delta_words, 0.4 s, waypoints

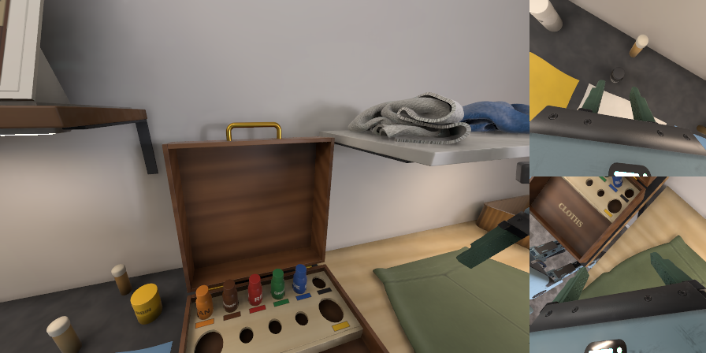R 302 216 159, -43 89 15, 34 1 94, 110. L -617 295 100, -24 87 43, 87 -1 49, 45. Base. Head -9 20. Camera 395, 0 34 94, 100 0 0

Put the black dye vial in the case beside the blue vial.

R right 0 L left 15 down 26 away 27 tipaway 0
